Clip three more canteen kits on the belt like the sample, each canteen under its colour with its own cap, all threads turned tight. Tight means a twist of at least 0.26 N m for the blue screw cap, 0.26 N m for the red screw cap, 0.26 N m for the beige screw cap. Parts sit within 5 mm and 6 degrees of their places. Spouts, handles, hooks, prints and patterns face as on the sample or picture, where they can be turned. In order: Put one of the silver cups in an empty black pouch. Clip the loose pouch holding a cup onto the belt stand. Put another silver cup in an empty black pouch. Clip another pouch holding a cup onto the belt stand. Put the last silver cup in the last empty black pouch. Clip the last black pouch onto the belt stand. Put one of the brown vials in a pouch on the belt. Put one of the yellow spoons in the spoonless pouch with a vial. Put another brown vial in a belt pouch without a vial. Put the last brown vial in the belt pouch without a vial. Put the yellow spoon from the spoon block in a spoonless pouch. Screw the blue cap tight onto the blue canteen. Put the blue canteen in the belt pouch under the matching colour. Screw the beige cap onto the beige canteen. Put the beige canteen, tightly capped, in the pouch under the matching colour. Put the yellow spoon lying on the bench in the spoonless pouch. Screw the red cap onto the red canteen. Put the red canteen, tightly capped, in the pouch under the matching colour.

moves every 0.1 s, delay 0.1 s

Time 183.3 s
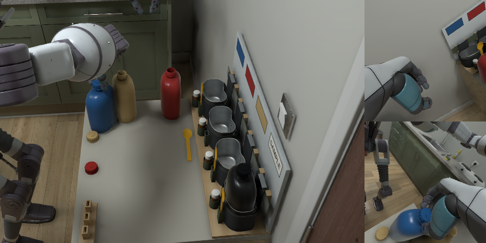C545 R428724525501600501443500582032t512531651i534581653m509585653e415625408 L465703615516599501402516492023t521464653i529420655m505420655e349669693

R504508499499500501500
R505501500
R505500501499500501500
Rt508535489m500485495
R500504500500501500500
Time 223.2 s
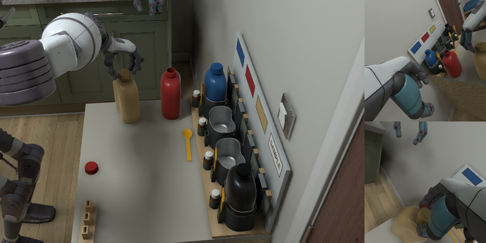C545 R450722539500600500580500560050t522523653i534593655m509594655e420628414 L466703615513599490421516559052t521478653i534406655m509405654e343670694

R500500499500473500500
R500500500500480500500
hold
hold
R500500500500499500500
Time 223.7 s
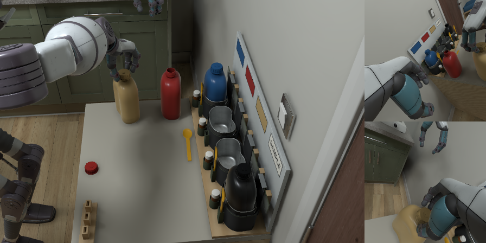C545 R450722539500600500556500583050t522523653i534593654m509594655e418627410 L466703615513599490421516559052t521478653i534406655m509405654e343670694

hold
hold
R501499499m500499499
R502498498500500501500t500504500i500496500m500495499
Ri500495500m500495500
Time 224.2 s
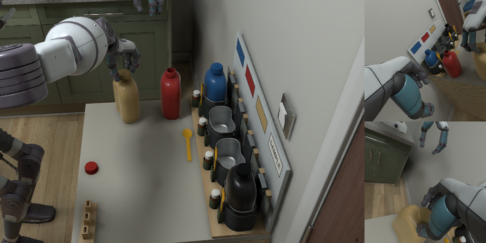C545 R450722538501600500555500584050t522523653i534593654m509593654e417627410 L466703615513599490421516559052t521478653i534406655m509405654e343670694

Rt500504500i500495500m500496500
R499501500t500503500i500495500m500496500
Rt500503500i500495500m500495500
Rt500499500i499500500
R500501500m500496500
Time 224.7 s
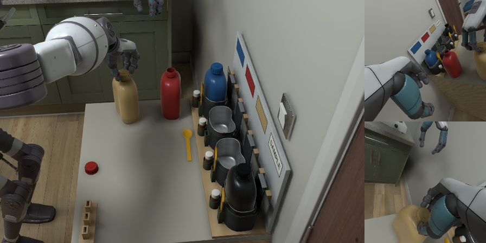C545 R450722538500600500555500584038t522527653i534586655m509585654e417627410 L466703615513599490421516559052t521478653i534406655m509405654e343670694

R500503500t500501500i500499500m501500500
R500506500500501500500t501515497i499492498m500495498
R500508500500507500500t502527494i499486497m499490496e503502503
R500509500500514500500t504538488i498482495m499484494e505503506
R500508500500524500500t504536489i498482495e508505510
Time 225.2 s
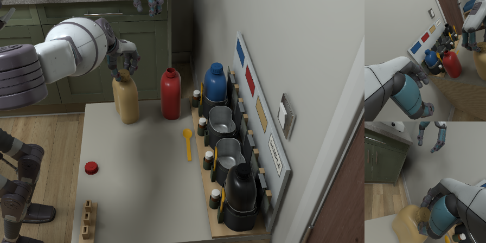C545 R450723538500600500559500580035t520529653i534584654m509583653e418627410 L466703615513599490421516559052t521478653i534406655m509405654e343670694

R500508501500532500500t505536489e512506515
R500508501500541500500e517503526
R501508501499547500500e521498539
R501508501499551500500e523494550
R500508501499552500500e523494556
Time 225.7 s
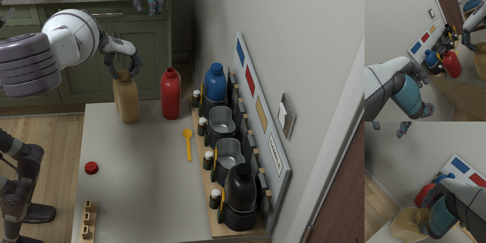C545 R450723538500600501596500529034t519529653i534584654m509583653e423627419 L466703615513599491421516559052t521478653i534406655m509405654e343670694

R500508501499551500500e522497559
R501508501498551500500e521501558
R501508501498551500500e518503558
R501508501498551500500e516508552
R501508501499551500500e514512545
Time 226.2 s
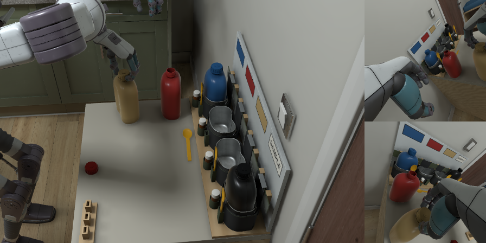C545 R450723538500600501584501445034t519529652i534584654m509583653e431624445 L466703615513599491421516559052t521478653i534406655m509405654e343670694

R501508501499551501500e512514538
R501508501499552501500e510514533
R501508501499551501500e504502532
R501508501499551501500e502499526
R502508500499551501500e503505517
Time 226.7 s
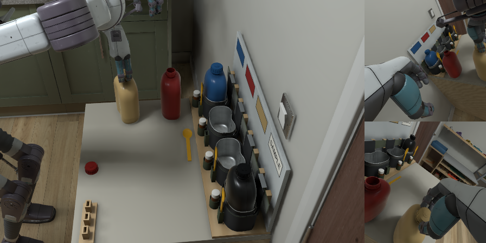C545 R450723539500600501512501401034t518529652i534584654m509583653e435628462 L466703615513599491421516559052t521478653i534406655m509405654e343670694

R502508500499552501500e506515505
R502508500500550501500e506517496
R502508499500545501500e504512492
R502508499500539501500e504513489
R502511499500530501500e505518486
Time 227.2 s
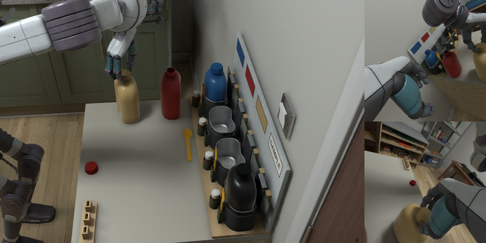C545 R450723539500600500435500424034t518529652i534584654m509583653e436630464 L466703615513599490421516559052t521478653i534406655m509405654e343670694

R501514499500522501500e505520485
R501514499500512501500
R501513500500505501500
hold
hold
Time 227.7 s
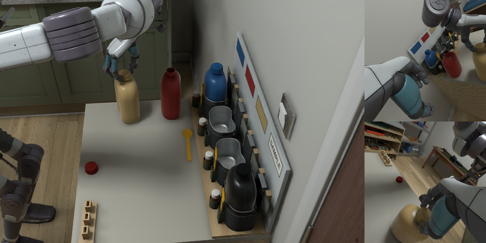C545 R450724539500600501418500443033t518529652i534583654m509583653e437635460 L465703615513599490421516559052t521478653i534406655m509405654e343670694

R502520500500506501500
R502525500500512501500
R502525500500517500500
R503525500500519501500
R503525500500520501500
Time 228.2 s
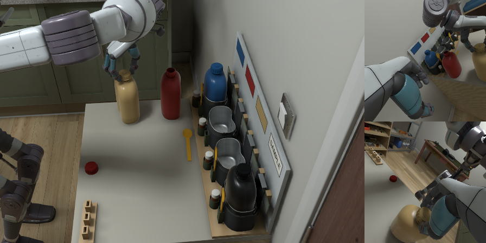C545 R450724539500600501409501458033t518529652i534583654m509583653e437636457 L465702615513599490421516559052t521478653i534406655m509405654e343670694

R503525500499520501500
R502525500499520501500
R503525500500520501500e501510489
R503525499500520501500
R502525499500520501500
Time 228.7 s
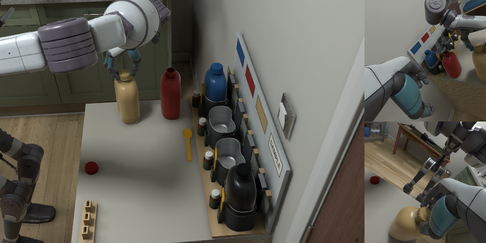C545 R450724539500600501400500490033t518529652i535583654m509583652e436636451 L465703615513599490421516559052t521478653i534406655m509405654e343670694

R503525499499521501500
R503525500499521501500
R503525500500520501500
R502524500500520501500
R503524499500520501500
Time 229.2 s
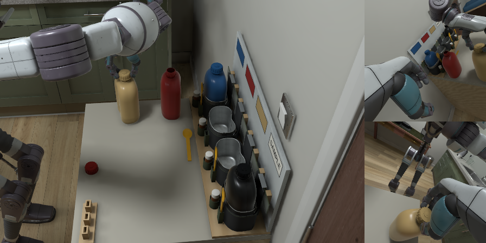C545 R450724539500600501403500524033t514530652i535582653m509583653e434635443 L465702615513599490421517559052t521478653i534406655m509405654e343670694

R503524499499520501500
R503524499499516501500
R503524499499511501500
R503524499499508501500e501507496
R503524499499508501500e501506497
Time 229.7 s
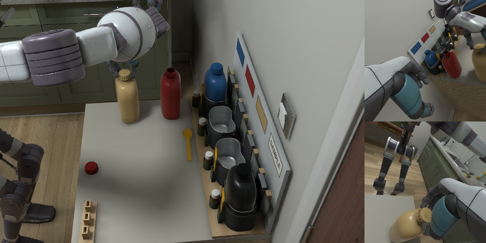C545 R450724539501600501412500547032t511530651i535582653m509584653e432634436 L465702615513599490421517559052t521478653i534406655m509405654e343670694

R503524498499508501500e501507496
R503524498499508501500e501507496
R503524498499508501500e501507496
R502524498499507501500e501506497
R502524498499507501500
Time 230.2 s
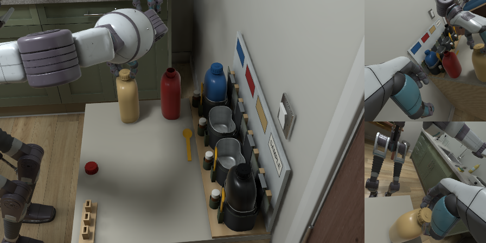C545 R450724539501600502418500557032t510530651i535581653m509584653e431633433 L465702615513599490421517559052t521478653i534406655m509405654e343670694

R503524498499508502500
R503524498499508502500
R503524498499508501500
R502524498499507501500
R502524498498508501500
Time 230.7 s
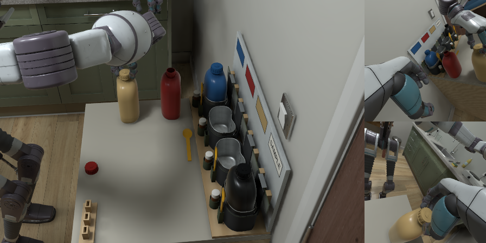C545 R450724539501600502425499566032t509531651i535581653m509584653e429632430 L465702615513599490421517559052t521478653i534406655m509405654e343670694

R503524498498508501500
R503524498498508501500
R502524497499507502500
R502524497499508502500
R502524497499513502500
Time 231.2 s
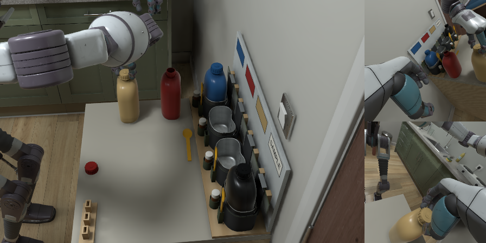C545 R450724539501600502433499574032t508531651i535581653m509585653e428630428 L465702615513599490421517559052t521478653i534406655m509405654e343670694

R502523497499517501500t515534490
R502523497498514501500
R502524497498509501500
R502524498499506502500
R502523498499506502500
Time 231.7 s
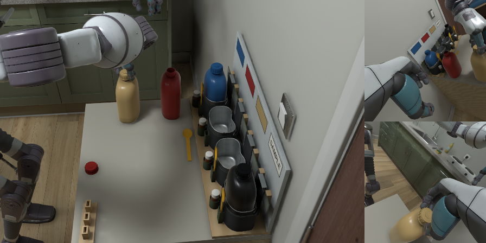C545 R450724539501600502448499585031t507531650i535580653m509585652e425626425 L465702615513599490421517559052t521478653i534406655m509405654e343670694

R502523497499506502500
R502523497498505501500
hold
hold
R501517498499501502500
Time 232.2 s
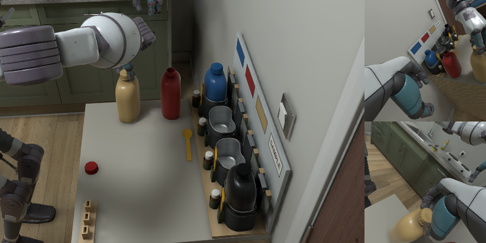C545 R450724539501600502453499588031t507531650i535580653m509585652e424625424 L465702615513599490421517559052t521478653i534406655m509405654e343670694

R501511498
R501504499500501501500
R500498500
R499493500500500500500
R499490501
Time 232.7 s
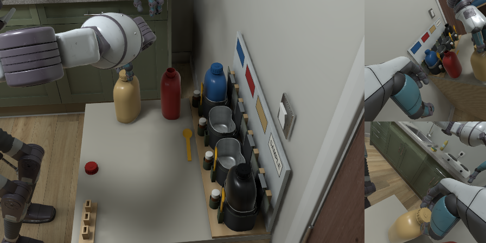C545 R450723539500600502454498589033t515529652i535583654m509584654e423624423 L466703615513599490421516559052t521478653i534406655m509405654e343670694

R500491501
R500496500t505535489i497483495
hold
hold
hold
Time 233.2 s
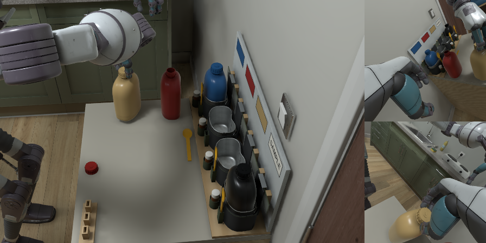C545 R450721539501600502454499589033t515530652i535583654m509584654e423623423 L466703615513599490421516559052t521478653i534406655m509405654e343670694

hold
R500490500500499500500t505535489
R502481499500497500500
R507475495501493500500
R511476491500488500500t505534490
R516475487500483500500
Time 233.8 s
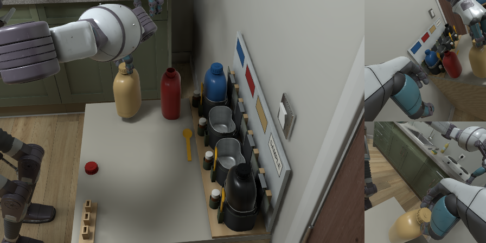C545 R451714539501600502450498586033t514530652i535583654m509584654e422622422 L466703615513599490421516559052t521478653i534406655m509405654e343670694

R518474486500480500500e506503508
R518473486500479501500
R518472486499479500500t505534490
R518473486499479500500
R519473485499479500500
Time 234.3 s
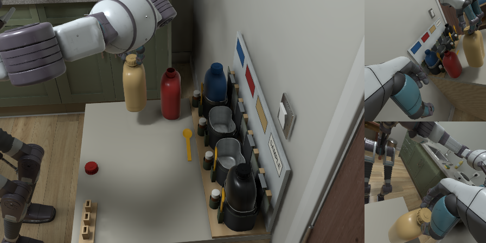C545 R459701532500600504425498566033t512530652i534582654m509584654e424624425 L466703615513599490421516559052t521478653i534406655m509405654e343669694

R519473486499479500500
R519473486498479500500
R518474486498479500500
R518476486499479500500
R518478486499479500500
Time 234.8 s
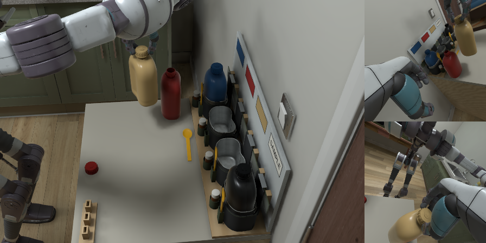C545 R469688525499600503406498535032t510530651i534581654m509584654e427624433 L466703615513599490421516559052t521478653i534406655m509405654e343669694

R519481485499479500500e506497523
R518483486499479500500e505497522
R518485486498479499500e505498521
R518487486498479499500e502490524
R519490486499479499500e493468534
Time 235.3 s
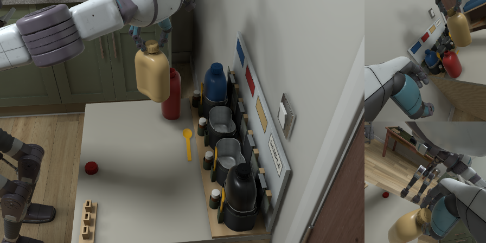C545 R478678518498600503400498500032t510530651i534581654m509584654e430624443 L466703615513599490421516559052t521478653i534406655m509405654e343670694

R518492486499479500500t507534490i498486496e484452545
R518492486499479499500e481451550
R518494486498479499500e483463547
R519496485499479498500e487474539
R519499484499479499500e492485529
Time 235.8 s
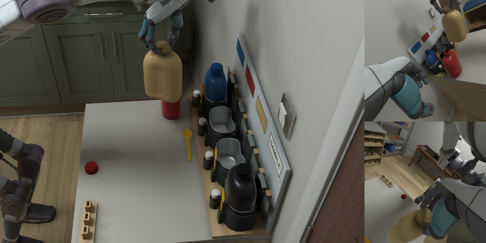C545 R487674511497600502407498464032t510530651i535581654m509584654e424607462 L466703615513599490421516559052t521478653i534406655m509405654e343670694

R519500483499479499500e496493519
R519499484499479499500e499498510
R519500485499479498500
R519500486499479499500e503505496
R518500485499479499500e504507488
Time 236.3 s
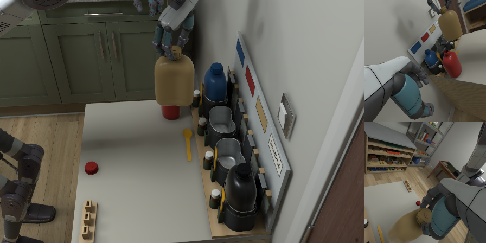C545 R497674504497600501425499434032t510530651i535581654m509584654e422603470 L466703615513599490421516559052t521478653i534406655m509405654e343670694

R518501484499479499500e505509483
R519500484499479499500e504509481
R519500485500479499500e503506484
R519500486500479499500e502506483
R518500485500479499500e501506481
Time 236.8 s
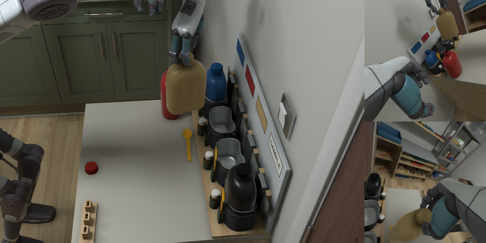C545 R506674497498600500453499412032t510530651i535581654m509584654e425608463 L466703615513599490421516559052t521478653i534406655m509405654e343670694

R518500485499479499500e500504482
R518500485500479499500e497499484
R518500485500479499500
R518500485500479499500
R519499485500479498500e499505476
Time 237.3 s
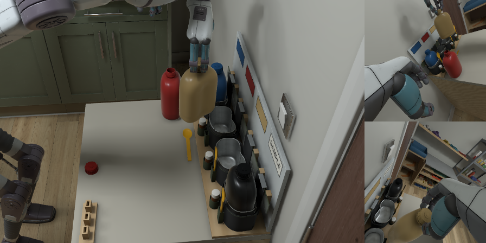C545 R515674489498600499487499401032t510530651i535581654m509584654e425609455 L466703615513599490421516559052t521478653i534406655m509405654e343670694

R519499485500479499500e498507474
R519501484500479499500
R519500485500479499500
R518500486500479499500
R517500485500479499500
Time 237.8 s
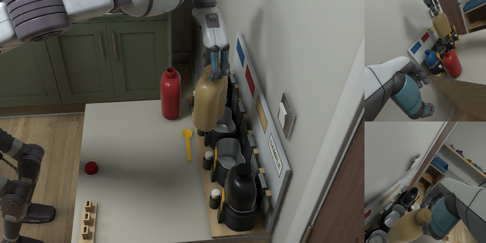C545 R525674482499600499523499403032t510530651i535581654m509584654e424611445 L466703615513599490421516559052t521478653i534406655m509405654e343670694

R518502485500478499500e496508473
R519504484501478499500e498515469
R519507485501479499500m499482493e498516471
R519509484501479499500
R518509486500479499500
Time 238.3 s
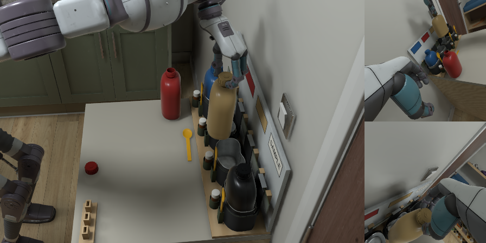C545 R534676475499600499556499417032t510530651i535581654m509584654e423616433 L466703615513599490421516559052t521478653i534406655m509405654e343670694

R517511486500480499500
R516515487500481499500
R512524490501486499500
R507533494501492499500
R503533498
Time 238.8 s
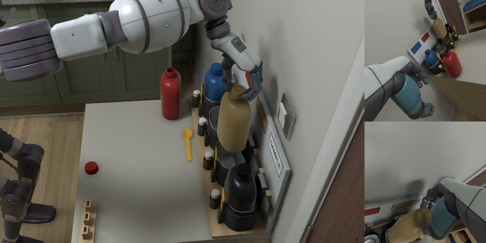C545 R542683469500600499579499439032t510530651i535581654m509584654e423622423 L466703615513599490421516559052t521478653i534406655m509405654e343670694

R501525500500499499500
R500514501
Rt509533490i497486495
hold
hold
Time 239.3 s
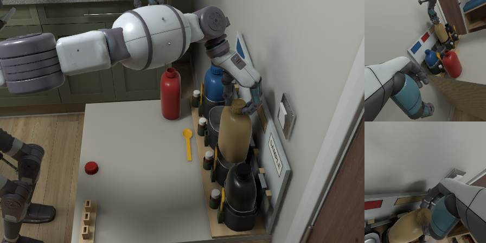C545 R543693468501600499581498441032t510530651i535581654m509584654e424627421 L466703615513599490421516559052t521478653i534406655m509405654e343670694

hold
hold
R498501500500502500500
R497503499500505500500
R496505499499507500500
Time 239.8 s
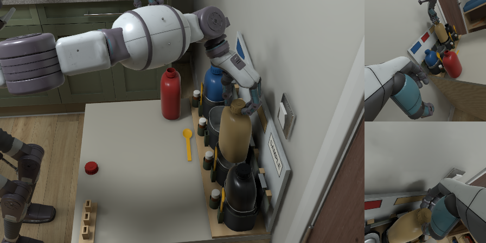C545 R543694468501600499580498440032t511530651i535581654m509584654e424627421 L466703615513599490421516559052t521478653i534406655m509405654e343670694

R497508499499506500500
R498512500499504500500
R499516500e502503502
R500521501500501500500e503505502 L500500500
R500525501500501500500
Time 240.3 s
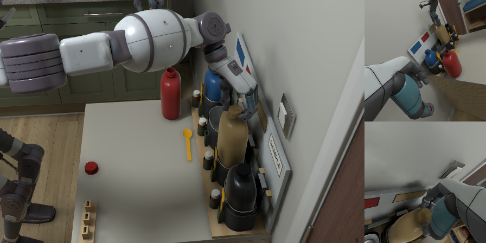C545 R542700468501600498575498434032t511530651i535581654m509584654e425628422 L466703615513599490421516559052t521478653i534406655m509405654e343670694

R501530501500502500500
R501532501500503500500
R501529501
R500524501500502500500
R500518500
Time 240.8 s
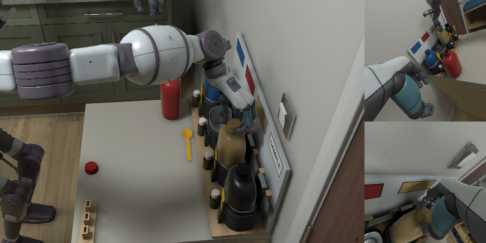C545 R542714468501600498573498431032t511530651i535581654m509584654e428634424 L466703615513599490421516559052t521478653i534406655m509405654e343670694

R499515500
R500508500
hold
hold
hold
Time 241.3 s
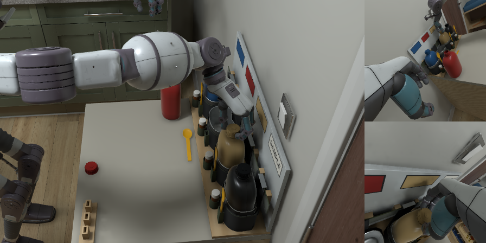C545 R542719468501600498572498431032t510530651i535581654m509584654e429637424 L466703615513599490421516559052t521478653i534406655m509405654e343670694

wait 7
R500500500t506527493i497488497m499485494
Rt502511498i499496499m500494498
Rt500499500i501500500m500500501
Ri500501500m500501500
hold
Rt501500500i499501500m500501500
Rt500498500i500502500m500502500
Rt504494500i500507500m500506500
Rt508492501i499512500m500510500
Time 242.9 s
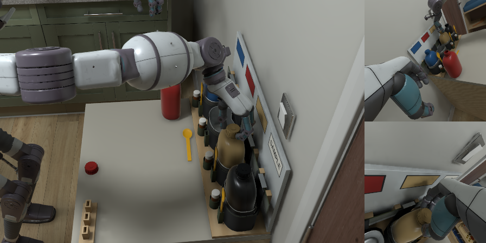C545 R542719468501600498572498431038t510527651i535584654m509587654e429637424 L466703615513599490421516559052t521478653i534406655m509405654e343670694

Rt508495501i499509500m500507500
Rt506499501i499504500m500502500
R500497500
R499488499500500499500t502501501
R495479498499498498500
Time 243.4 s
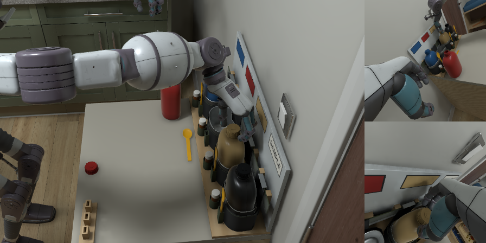C545 R542719468501600498572498431054t520521653i534595654m509595654e429637424 L466703615513599490421516559052t521478653i534406655m509405654e343670694

R487473497496496496500e485477488
R478474495494494494500t501500500
R469480493492491492500e475482469
R465494490491490490500e475499459
R465515490491490490500e478509460
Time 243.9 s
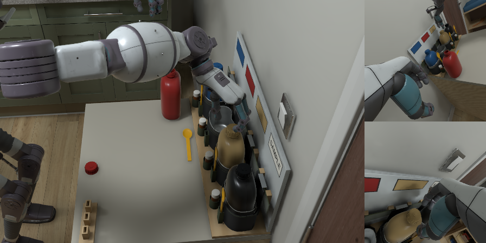C545 R535707466510599491577486437053t521521653i534595654m509595654e421628416 L466703615513599490421516559052t521478653i534406655m509405654e343670694

R469532491493491491500e485524464
R476541494495492493500e491530471
R484540496497495495500e496529480
R490530498498497496500e499516491
R493520499498498498500e500511495
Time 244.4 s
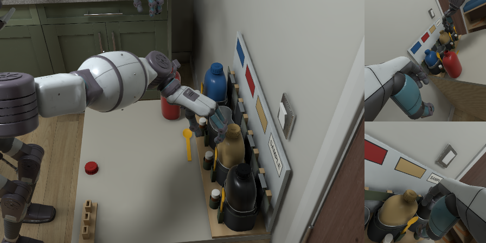C545 R522720461527595483581468451053t521521653i534595654m509595654e415638400 L466703615513599490421516559052t521478653i534406655m509405654e343670694

R496509500e500504498
hold
hold
hold
R500501500
R500503499500499500500
